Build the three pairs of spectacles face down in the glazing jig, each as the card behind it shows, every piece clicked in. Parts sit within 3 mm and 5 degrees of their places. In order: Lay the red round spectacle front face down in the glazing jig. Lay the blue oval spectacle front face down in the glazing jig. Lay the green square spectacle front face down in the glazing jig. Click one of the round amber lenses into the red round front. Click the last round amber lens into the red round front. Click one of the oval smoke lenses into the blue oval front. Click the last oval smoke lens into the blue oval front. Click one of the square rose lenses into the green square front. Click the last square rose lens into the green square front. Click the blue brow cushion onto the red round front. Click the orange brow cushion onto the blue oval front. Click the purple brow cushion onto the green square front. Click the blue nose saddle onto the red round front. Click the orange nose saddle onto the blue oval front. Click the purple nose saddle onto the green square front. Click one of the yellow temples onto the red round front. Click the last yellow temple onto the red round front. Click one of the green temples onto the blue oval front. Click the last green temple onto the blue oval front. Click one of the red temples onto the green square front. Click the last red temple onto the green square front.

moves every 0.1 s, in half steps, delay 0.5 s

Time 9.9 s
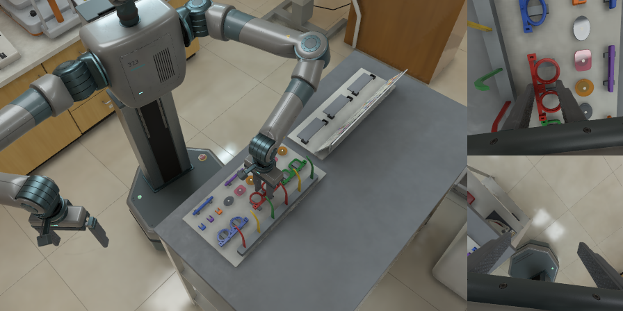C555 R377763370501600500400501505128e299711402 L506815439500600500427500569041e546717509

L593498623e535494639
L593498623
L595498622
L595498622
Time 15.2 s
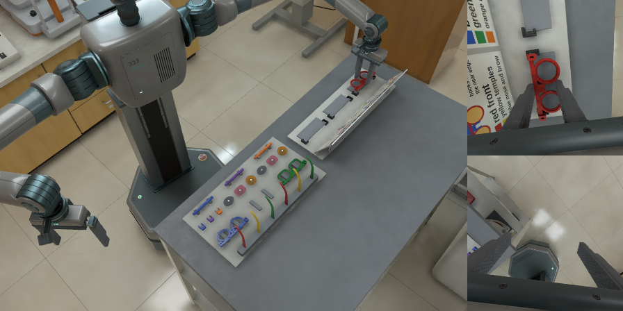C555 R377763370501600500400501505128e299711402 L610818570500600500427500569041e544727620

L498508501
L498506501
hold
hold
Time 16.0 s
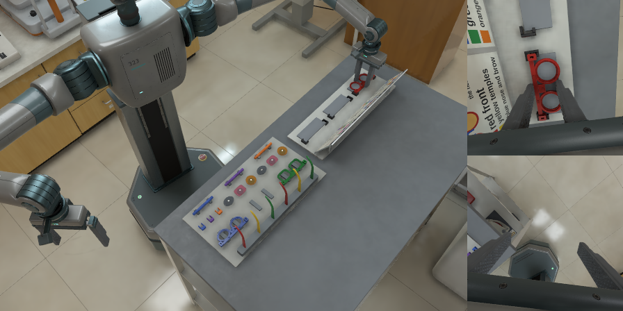C555 R377763370501600500400501505128e299711402 L610822570499600500427499569041e545727618

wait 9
L498500501500500500510
hold
L498500501
hold
L498496501
L498484501
L495468496
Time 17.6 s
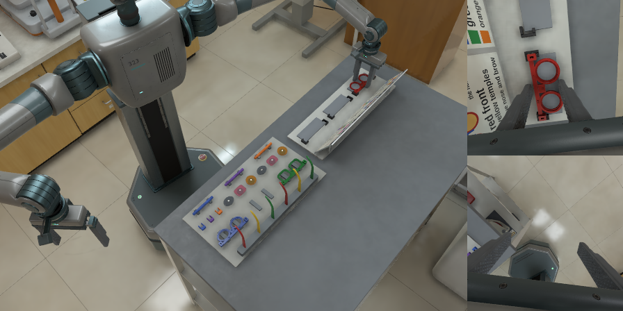C555 R377763370501600500400501505128e299711402 L610822570500600500427499569051e545727618

L481452481
L461446458
L437454431
L417468408500500500497
L404482395
R498500501 L399492387
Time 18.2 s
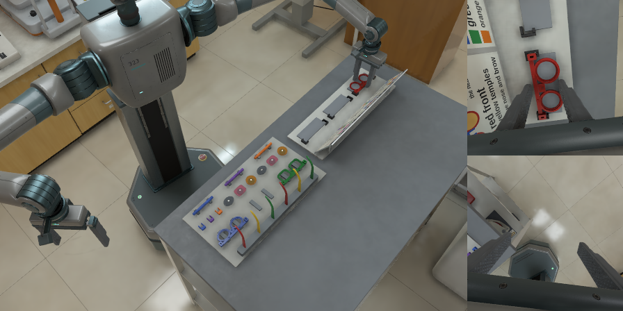C555 R377763370501600500400501505128e299711402 L610821570499600500427499569051e545727619

L396496386
L397498383
L395498384e531490445
Re502496499 L395498384e533488433
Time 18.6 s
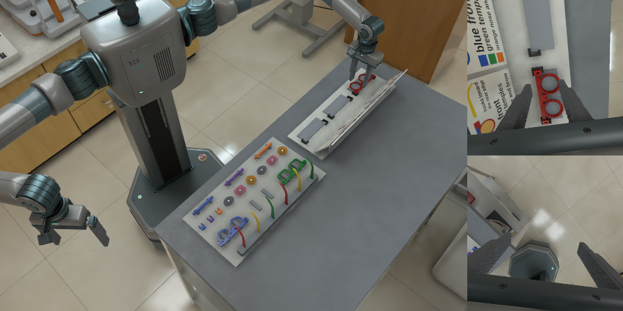C555 R377762370501600500400501505128e299711402 L602814561500600500427500569049e544726620

L395498384e536488427
L395498384e534490416
L395498384e536486404
L395498384
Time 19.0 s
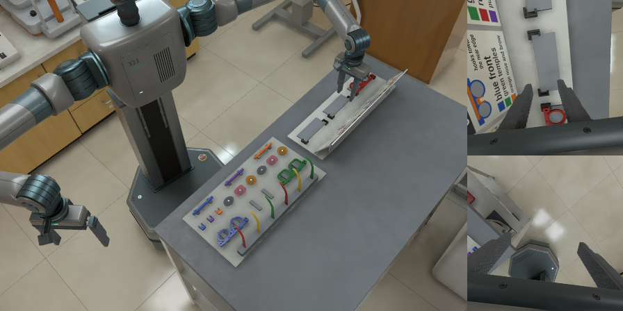C555 R377763370501600500400500505128e299711402 L587813543500600501427500569048e547726616

L397498383
L398498385
L396500386
L396498386e522492367
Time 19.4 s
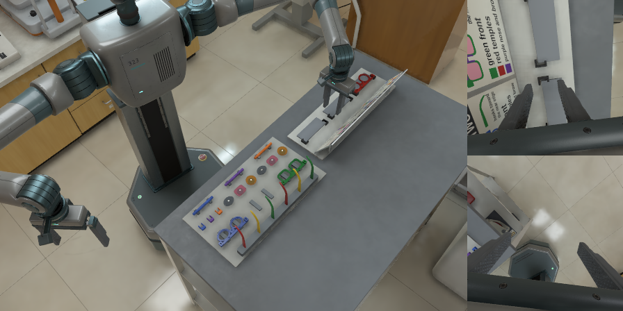C555 R377763370501600500400501505128e299711402 L571813525500600501427500569048e552724605

L395498384e515494357
L395498384e509494354
L397500383e501496350
L397498383
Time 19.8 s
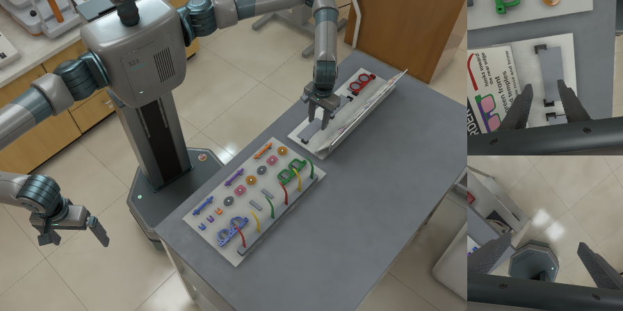C555 R377763370501600500400501505128e299711402 L553813504500600501427500569048e559722584

L400498384497500499500
L400500384
L401500383e466506351
Re505502497 L402498380e456504350
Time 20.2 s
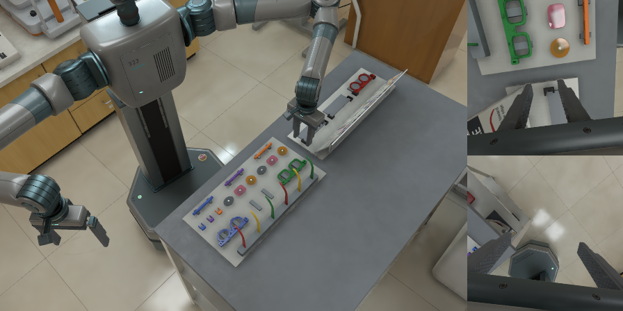C555 R377763370501600500400500505128e299711402 L540813489500600501427499569048e560721567

L404498379e449506350
Re505494497 L404496379e442506357
L405500381e434508359
L406500380
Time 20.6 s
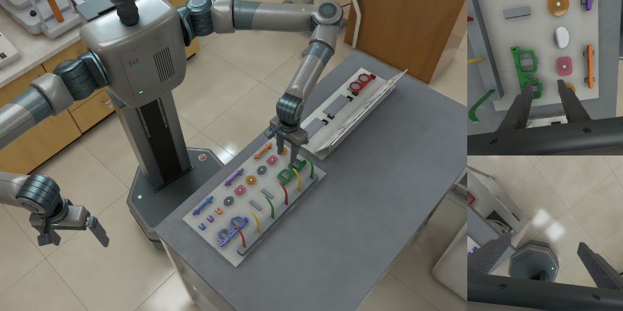C555 R377763370501600500400501505128e299711402 L522813468501600500427500569048e558722538

L408498378
L406498380
L406498380
L407498381e401514386
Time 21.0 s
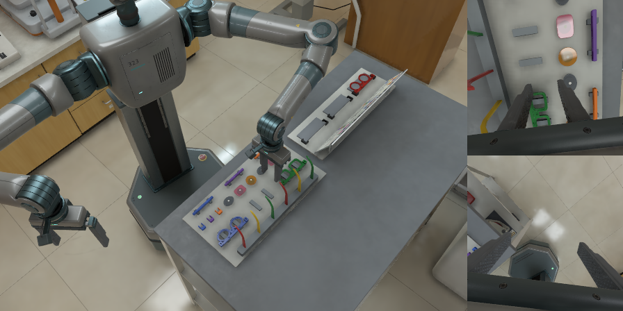C555 R377763370501600500400501505128e299711402 L507813449501600501427500569048e549722515

L412504385e399512394
L420510397
L438518418
L457520444
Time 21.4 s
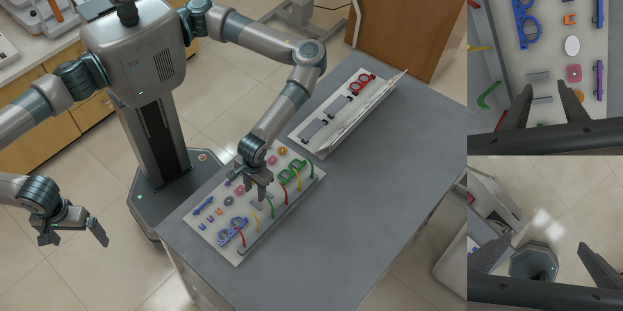C555 R377763370501600500400501505128e299711402 L495813432501600501427500569048e540724500

L477516472
hold
L496502498
hold
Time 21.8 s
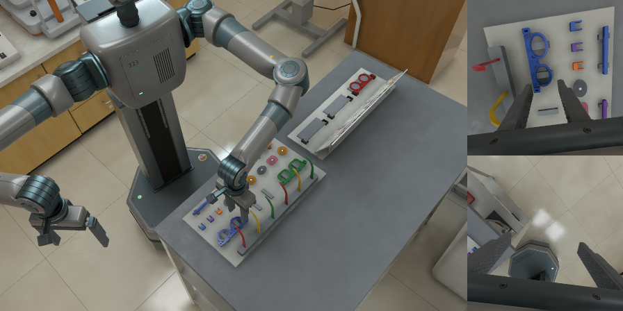C555 R377763370501600500400501505128e299712402 L479814411501600501427500569048e522727480

hold
hold
hold
hold
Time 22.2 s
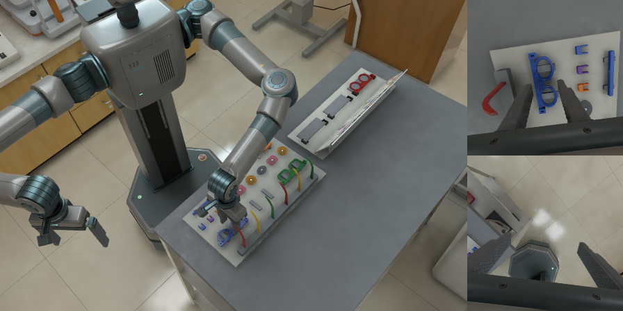C555 R377763370501600500400501505128e299712402 L475817406501600500427500569048e518729477

L503498505
hold
L503498505
hold
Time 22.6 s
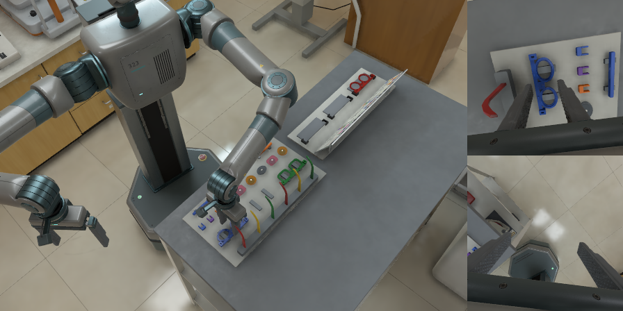C555 R377763370501600500400501505128e299712402 L475817406501600500427501569048e518729477

L502498503
hold
hold
L503508501
L503518501501500502500
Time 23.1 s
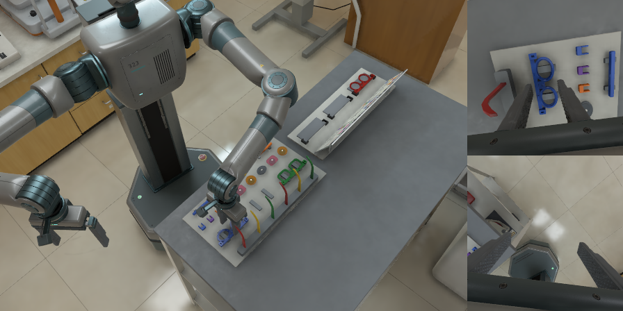C555 R377763370501600500400501505128e299712402 L475817406501600500427501569048e518729477

L503524501
L502524499
L501520502
L501516502
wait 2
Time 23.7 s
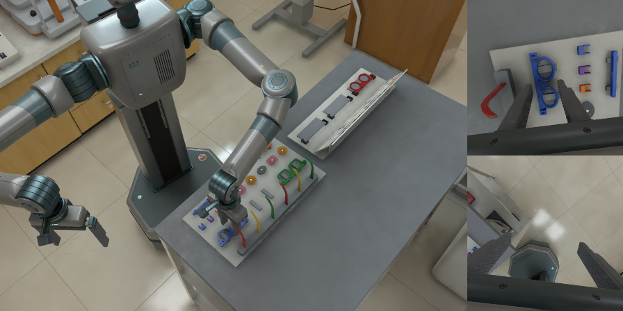C555 R377763370501600500400501505128e299712402 L476819406500600500427500569048e518730477

hold
L499498503500500500486
hold
L499498503
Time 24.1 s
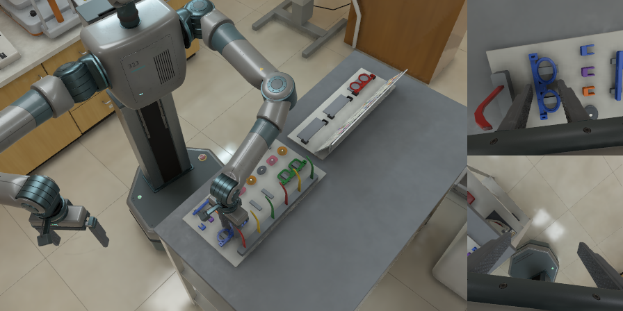C555 R377763370501600500400501505128e299712402 L476822405500600500427500569048e517732477

L499498503500500500495
hold
hold
L500484504500500500490
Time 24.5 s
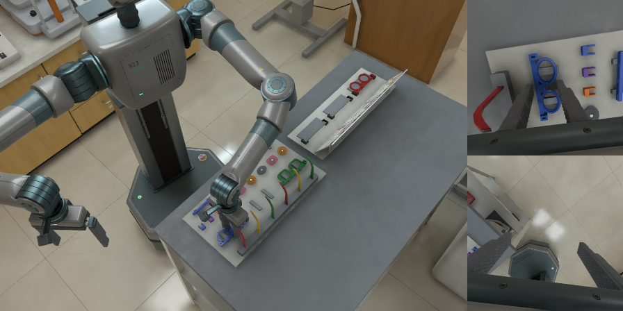C555 R377763370501600500400501505128e299712402 L476823405500600500427500569037e517733477

L503468505
L516452521
L531446542
L554454570e568462554
L573468596
L586482611
L591492620
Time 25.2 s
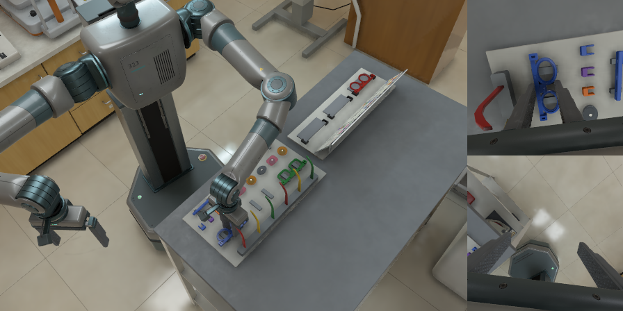C555 R377763370501600500400501505128e299712402 L476821405500600501427500569036e517732477

L594494621e588486608
L594496621
L592498622
L593498623
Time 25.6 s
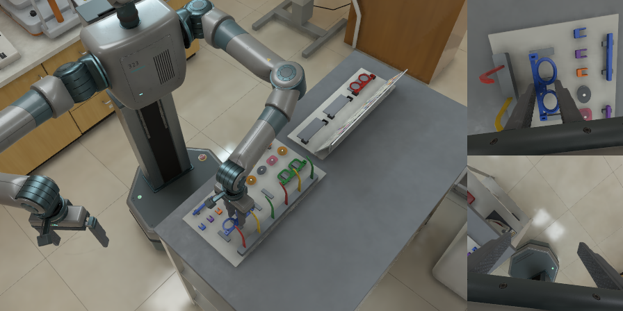C555 R377763370501600500400501505128e299712402 L484814416500600500427500569036e530725488

L593498623500500500500e566490629
L593498623
L593498623
L593500623
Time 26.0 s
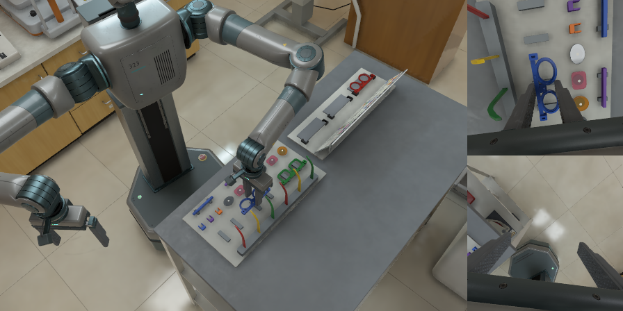C555 R377763370501600500400501505128e299712402 L497813432500600500427500569036e541724501

L595500622
L594500620502500499500e528498636
L594498620e521494641
L592498622
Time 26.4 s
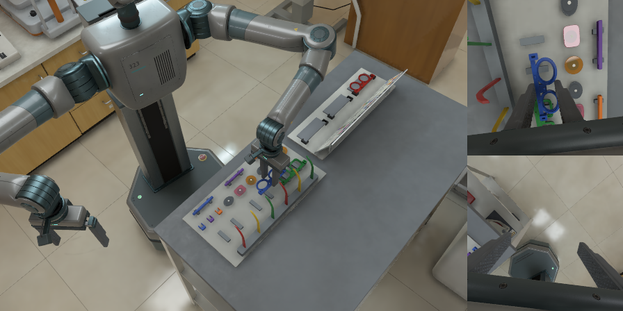C555 R377763370501600500400501505128e299712402 L513813453500600500427500569036e554722527

L592498622
L593498623
L595498622
L595498622
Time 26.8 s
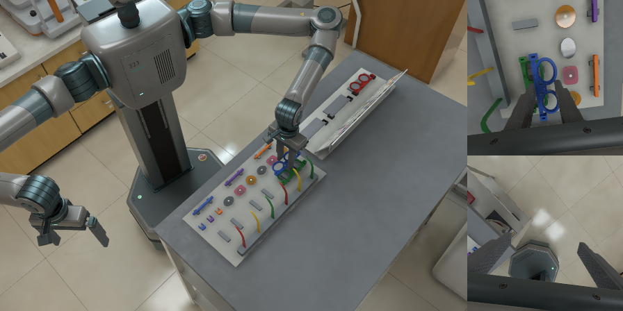C555 R377763370501600500400501505128e299712402 L526813469500600500427500569036e559723545

L594498620
L592498622
L592500622
L592500622
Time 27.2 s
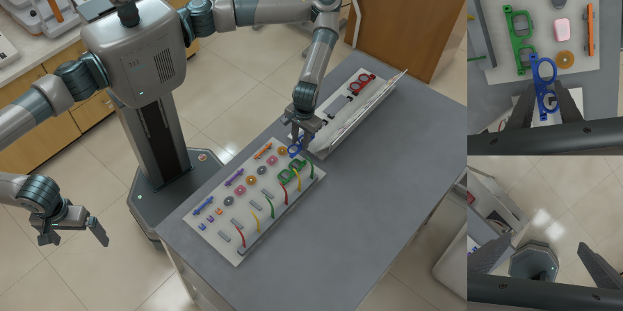C555 R377763370501600500400501505128e299712402 L541813487500600500427500569036e560722567

L592500622
L591500620501500497500
L588506615
L578514604
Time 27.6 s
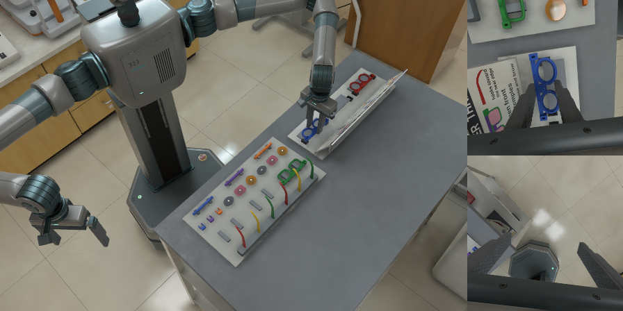C555 R377763370501600500400501505128e299711402 L555813506499600500427500569036e557724589

L562524582
L540530555
L522524531
hold
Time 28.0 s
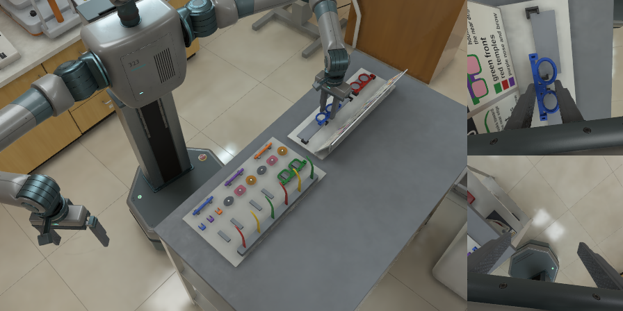C555 R377763370501600500400501505128e299711402 L570813524499600500427500569036e552726606

hold
hold
hold
hold
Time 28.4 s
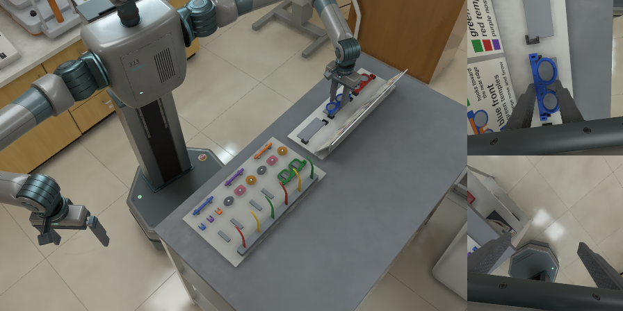C555 R377763370501600500400501505128e299711402 L581816538500600500427500569036e548727614

hold
L497498499
L496498498
hold
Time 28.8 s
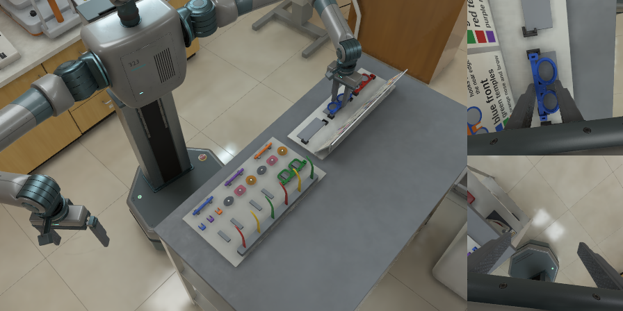C555 R377763370501600500400501505128e299711402 L582818540500600500427500569036e547727615

hold
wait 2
L498504501
L499508503499498503500
L499512503
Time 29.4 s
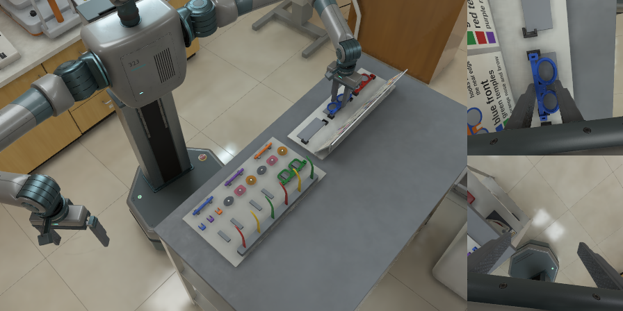C555 R377763370501600500400501505128e299711402 L582818540500600500427500569036e547727614

L498514501
L498512501
L498512501
L498510501
L498508501
hold
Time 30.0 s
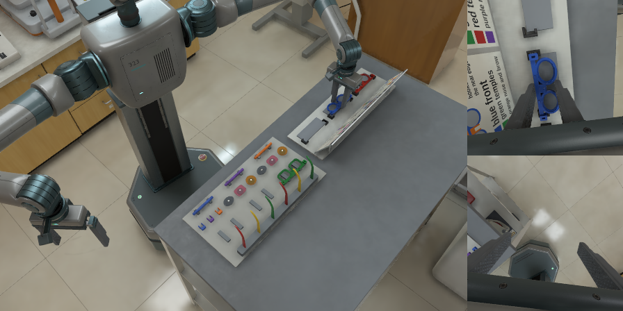C555 R377763370501600500400501505128e299711402 L582820540499600500427499568036e548728614

hold
hold
L498502501500500500510
hold
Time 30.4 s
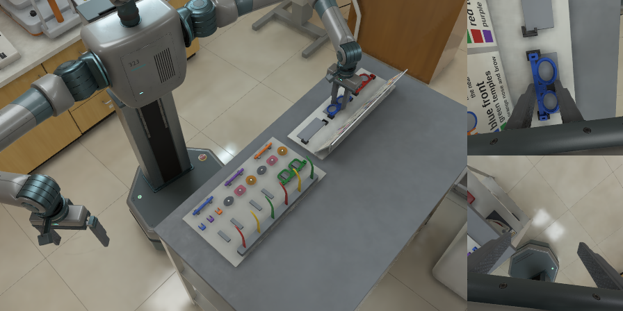C555 R377763370501600500400501505128e299711402 L582822540499600500427499568036e548728613

hold
hold
L498492501
L498478501
L490462492
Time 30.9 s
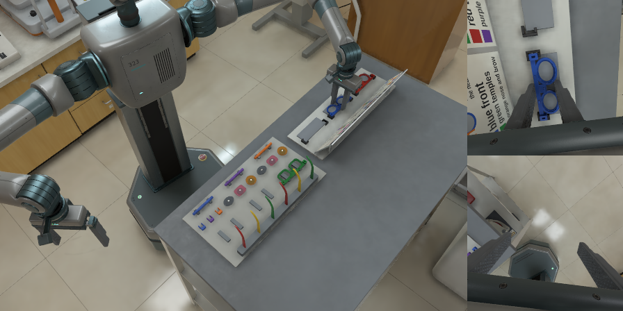C555 R377763370501600500400501505128e299711402 L582822540499600500427499568046e548728613

L476448473
L453450445
Re504500500 L430460417e524484452
L414474396500500500509
L405486385
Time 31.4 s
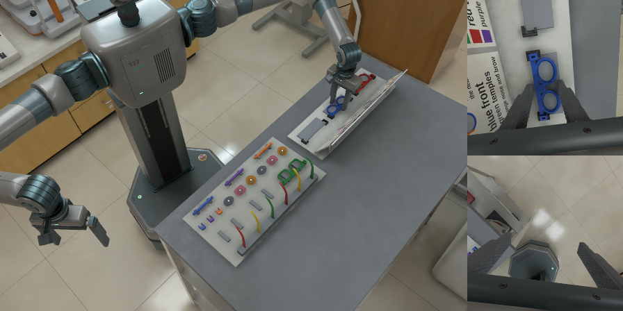C555 R377763370501600500400501505128e299711402 L582821540499600500427499568046e548728613

L401490378
L401496378
L401498378
L404498376e532488372
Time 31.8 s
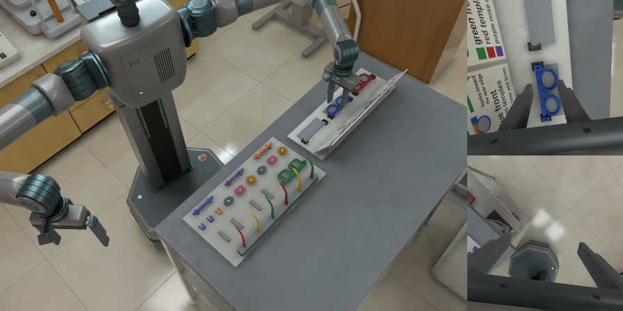C555 R377763370501600500400501505128e299711402 L577815533499600500427500568046e549727611

L405498373497502499500e527488360
Re505502497 L409500373e522488353
L411500372
L414500370
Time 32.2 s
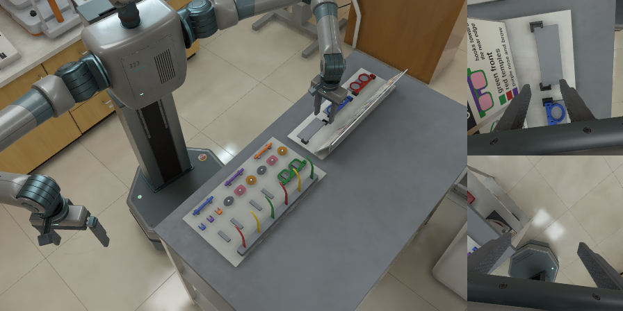C555 R377763370501600500400501505128e300712402 L560813512500600501427499568055e557724592

L420500371
L425504375
L437512393e485506372
L451520420
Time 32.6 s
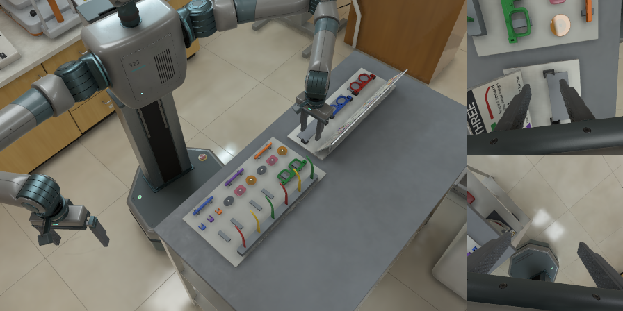C555 R377763370501600500400501505128e299712402 L546813492500600500427500569055e560722570

L469522451
L484514475
hold
hold
